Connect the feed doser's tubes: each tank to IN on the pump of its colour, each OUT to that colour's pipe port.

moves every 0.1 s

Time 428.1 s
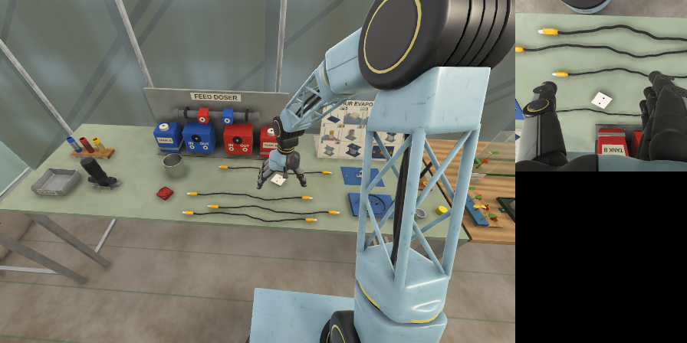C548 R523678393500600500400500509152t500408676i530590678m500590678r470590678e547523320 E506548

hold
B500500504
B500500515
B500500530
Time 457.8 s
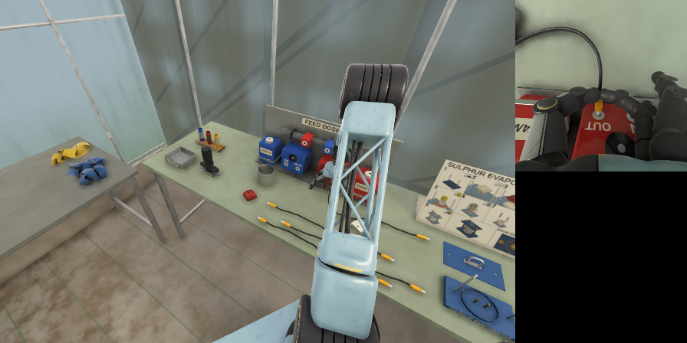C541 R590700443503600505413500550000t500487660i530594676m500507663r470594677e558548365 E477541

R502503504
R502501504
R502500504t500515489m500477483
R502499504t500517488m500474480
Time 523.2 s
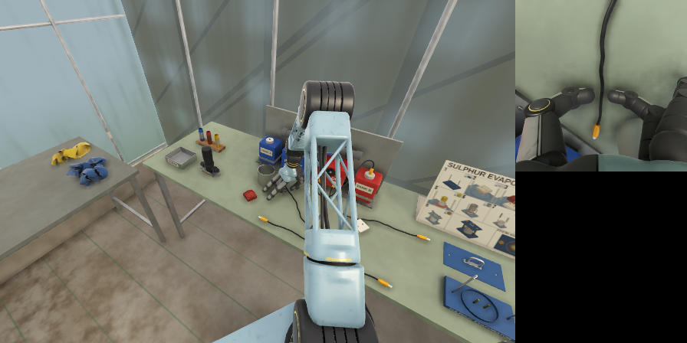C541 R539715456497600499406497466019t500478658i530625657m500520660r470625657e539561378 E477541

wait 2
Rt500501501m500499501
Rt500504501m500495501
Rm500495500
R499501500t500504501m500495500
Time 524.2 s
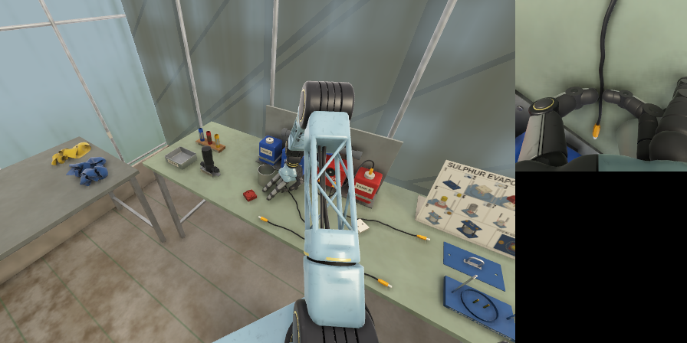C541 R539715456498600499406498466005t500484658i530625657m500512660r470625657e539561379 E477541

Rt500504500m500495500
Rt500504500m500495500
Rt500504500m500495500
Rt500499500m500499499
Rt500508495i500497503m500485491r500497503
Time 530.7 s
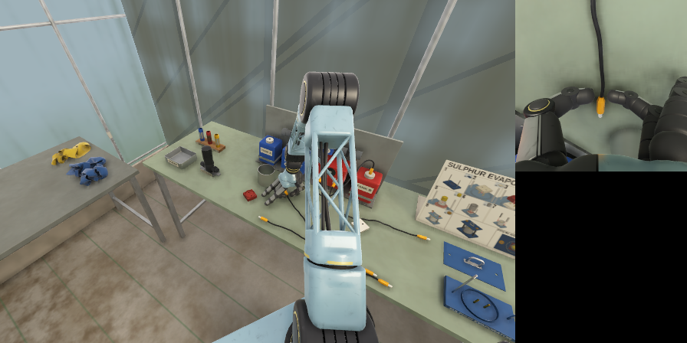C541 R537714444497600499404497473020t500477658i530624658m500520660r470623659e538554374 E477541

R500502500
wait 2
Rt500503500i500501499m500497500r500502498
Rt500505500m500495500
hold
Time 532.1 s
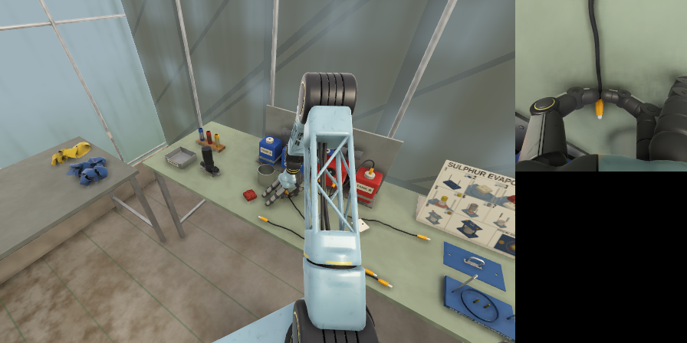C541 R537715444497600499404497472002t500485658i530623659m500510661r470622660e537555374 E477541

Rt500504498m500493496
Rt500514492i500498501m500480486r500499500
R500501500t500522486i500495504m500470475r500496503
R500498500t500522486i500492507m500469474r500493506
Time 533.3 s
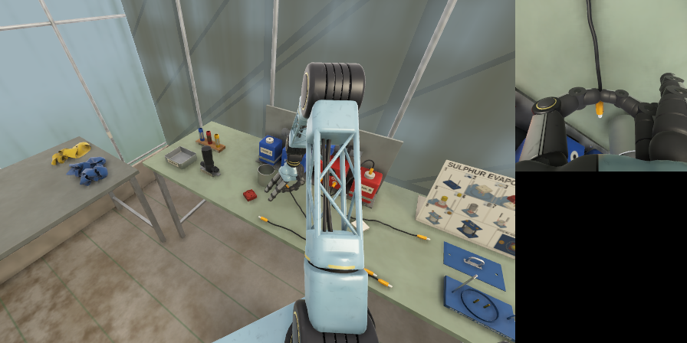C541 R537703444497600499404497472000t500488657i530606671m500506660r470606671e537547368 E477541

hold
Ri500497501r500496502
Ri500499500r500496502
hold
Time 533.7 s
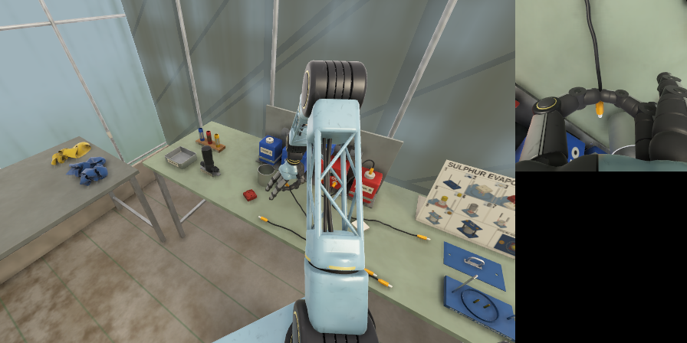C541 R537701444497600499404497472000t500488658i530602673m500506660r470601674e537547367 E477541

Ri500497501r500497501
Ri500496502r500497501
Ri500495502r500497501
Ri500495502r500496501
hold
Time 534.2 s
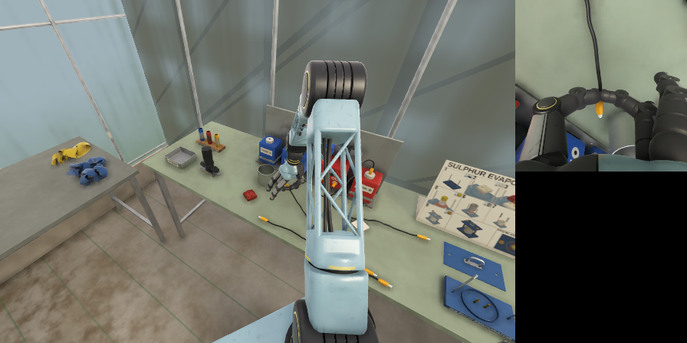C541 R537701444497600499404497472000t500488658i530597675m500506660r470596676e537547367 E477541

Ri500497501
hold
hold
hold
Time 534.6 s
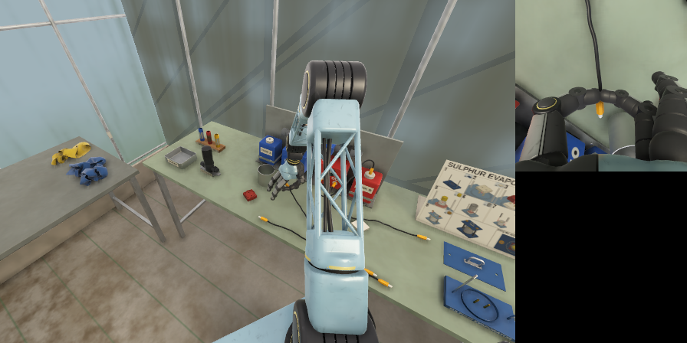C541 R537701444497600499404497472000t500488658i530594676m500506660r470594676e537547367 E477541

hold
hold
hold
Rt500512493m500481487
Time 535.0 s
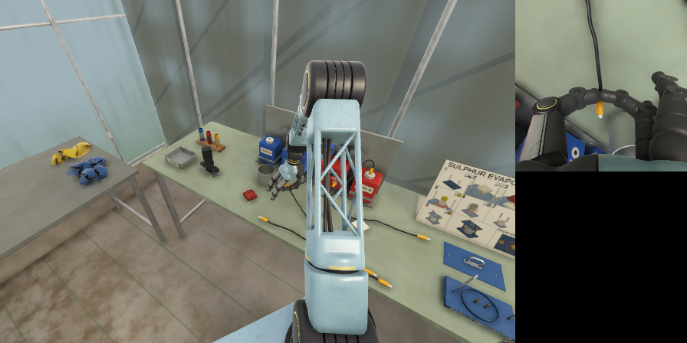C541 R537701444497600499404497472000t500488658i530594676m500506660r470594676e537547367 E477541

R500499500t500511493m500482488
R500493500500501500500
R500483501500502501500
R501476503500507505500
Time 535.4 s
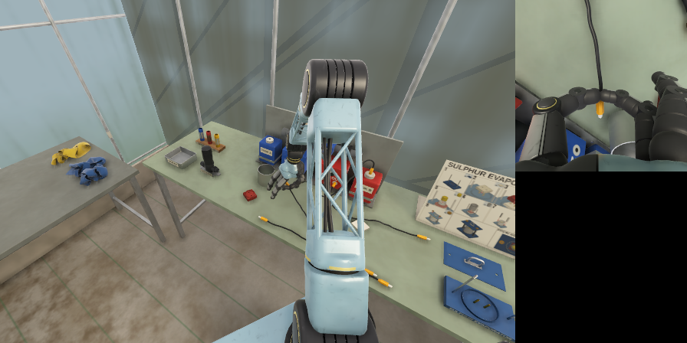C541 R537699444497600499404497474000t500488658i530594676m500506661r470594676e538545366 E477541

R502474507500513510500
R504479513500520516500t500513492m500479486r500501500
R504485521502525520500t500515490m500476482
R505494524504528522500t500517488m500473479
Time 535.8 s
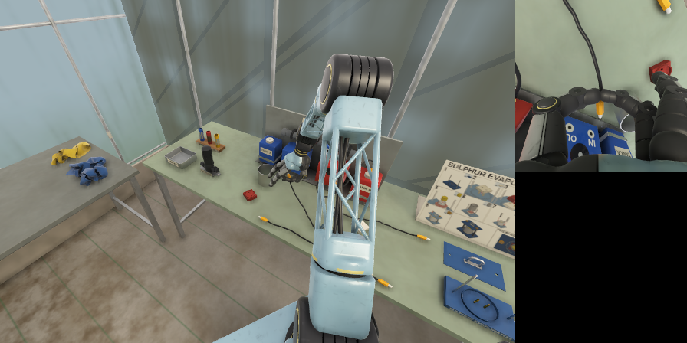C541 R537690450478598503402479498000t500488658i530594676m500506661r470595676e549544363 E477541

R505502526506529522500t500519487m500470476e546511500
R505510523507527521500t500521485m500467472e548514500
R505514519509525518500t500523484m500466470
R506517516509523516500
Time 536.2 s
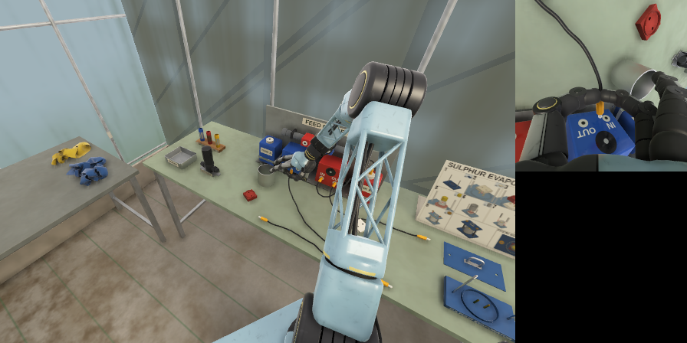C541 R538692459459589521415455527000t500488658i530594676m500506661r470595676e567549363 E477541

R508518517510521514500e558525495
R510519518509518512500m500465470e556529496
R511518517506512507500
R510514514503505503500
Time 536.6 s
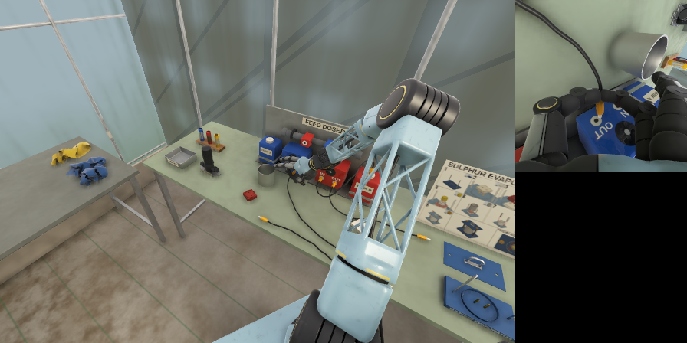C541 R542699467453577543435437543000t500489658i530594676m500507661r470595676e585558362 E477541

R505508509t500521484m500467472r500499501
Rt500520486i500496502m500469476r500495502
Rt500517488i500492503m500473480r500492503
Rt500514490i500493503m500478485r500494502
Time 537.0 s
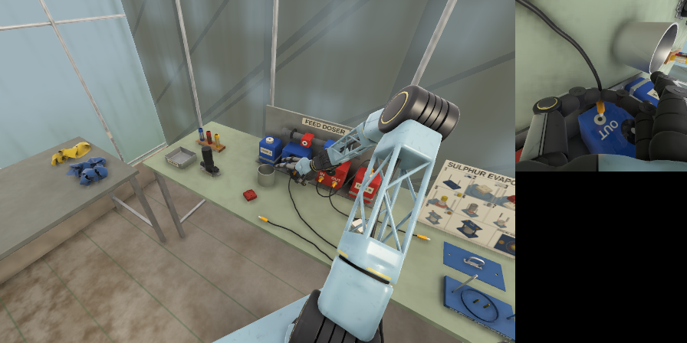C541 R544701469453576545436436542000t500487660i530591678m500508662r470591678e588561364 E477541

R500500500t500514491i500499501m500479486r500499500
R504498500499501501500t500513491i500504499m500481487r500503499
R506496500498501502500t500511493i500508497m500484490r500507497
R505497502t500508495i500510495m500488493r500510496
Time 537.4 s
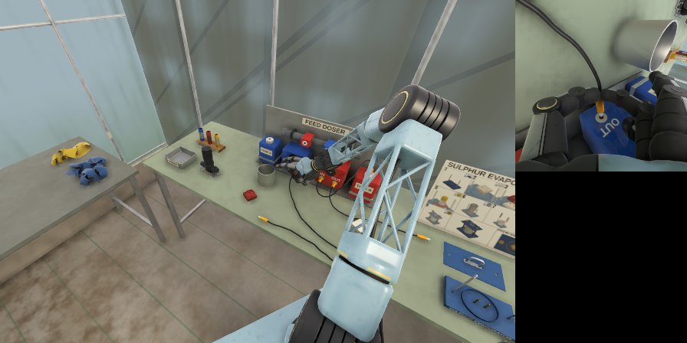C541 R545701469453576544437436543000t500487660i530591678m500508662r470590678e587561363 E477541

R502500504t500506496i500513493m500491495r500513494
R500503505i500514492r500514493
R501503505t500507495i500512493m500490494r500512493
R502501504t500508495m500489494
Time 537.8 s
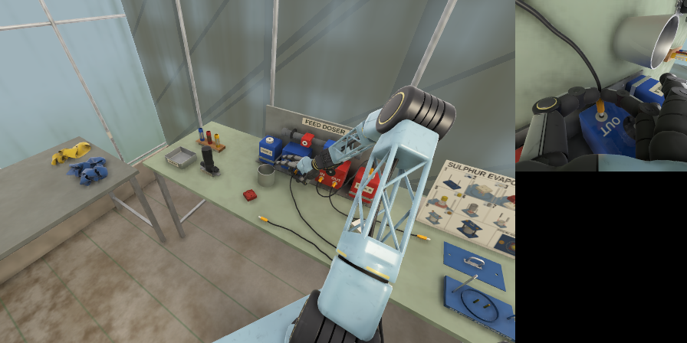C541 R545701471452576544438435544000t500486660i530607670m500508663r470607670e587562365 E477541

R502500503m500488493
Rt500509494
Rm500487492
Ri500499501r500499501
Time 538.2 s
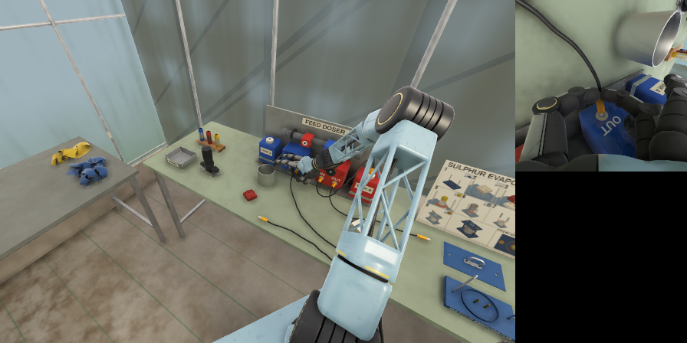C541 R546701472452576544438435544000t500486660i530610668m500508662r470610668e586562365 E477541

Rt500510493m500486491
Ri500498502m500485491r500498501
R499498501501498499500t500511493i500498502m500484490r500498502
R499497502503496498500i500497502r500497502
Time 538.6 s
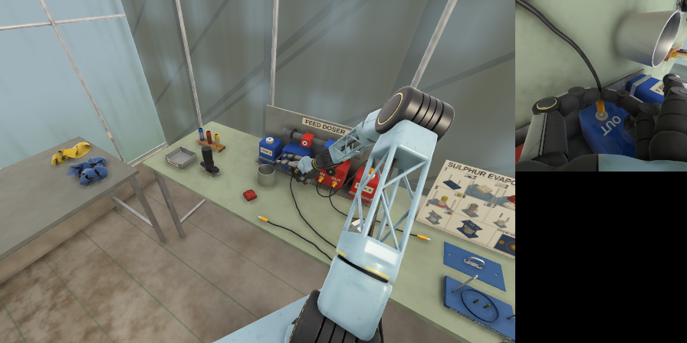C541 R546701472452576544437436543000t500486660i530609669m500508662r470609669e586562365 E477541

R499497502504495497500i500498501r500497502
R500498502503496498500t500508495i500500499m500488493r500499500
R502498504t500507496i500502498m500491495r500502498
R505499506i500505497r500506496
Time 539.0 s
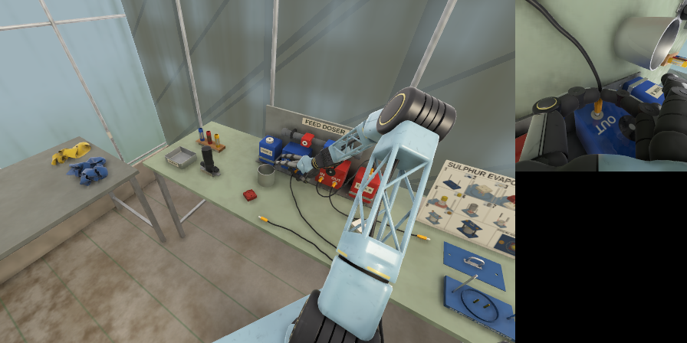C541 R545700473452576544433436537000t500486660i530608669m500508662r470607670e587563365 E477541

R505499506i500506496r500507495
R504499504i500506496r500507496
Ri500505497r500505496
Ri500504497r500504498
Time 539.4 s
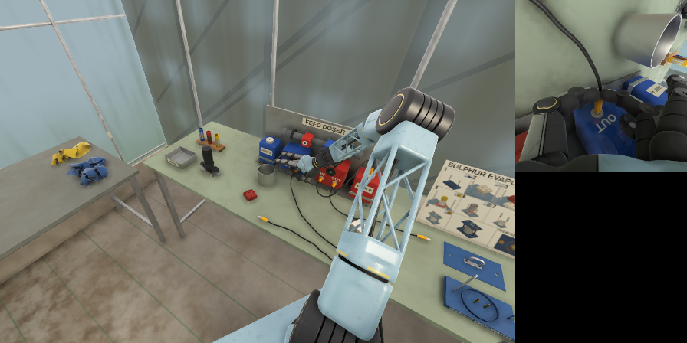C541 R546700474451576544433436537000t500486661i530615665m500508662r470615665e587563365 E477541

Rt500506496r500502498
R501500501t500502496i500503497m500497496r500503497
R500501500t500494498i500506495m500507498r500505496
Rt500490499i500508494m500514498r500506495
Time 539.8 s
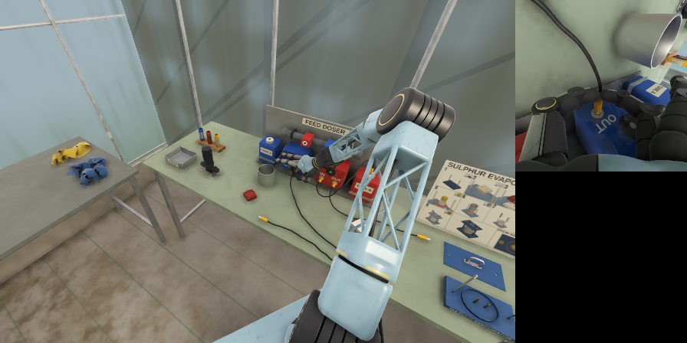C541 R546700474452576544433436537000t500485660i530618662m500508661r470615665e588563365 E477541

R500501500501500499500t500489500m500515499r500506495
R498503501502500498500t500493499m500510500r500505496
R497504502503500498500t500497499m500504500
R498504502503500499500r500505496
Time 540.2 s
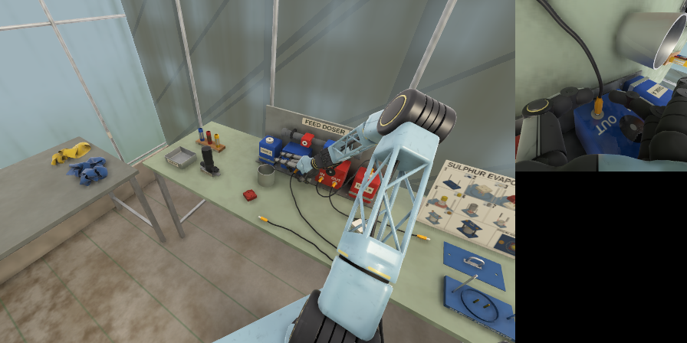C541 R546701474453576546432436535024t500476658i530625657m500523660r470620661e589564365 E477541

Rr500505496
hold
hold
Rt500503500m500498500
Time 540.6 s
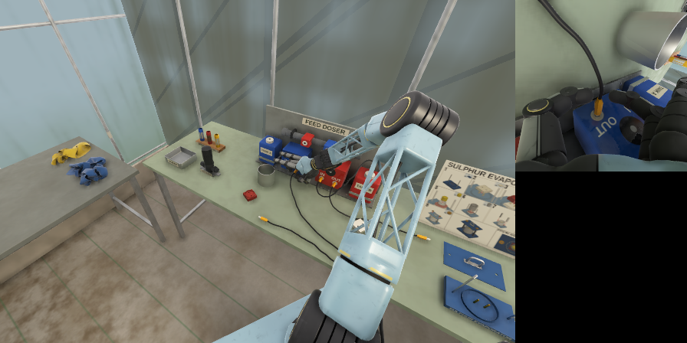C541 R545702474453575547432436535024t500475658i530625657m500523660r470623658e591565365 E477541

R500500501t500505500m500495500
R500501503t500505500
Rt500504500m500495500
Rt500503500m500495500
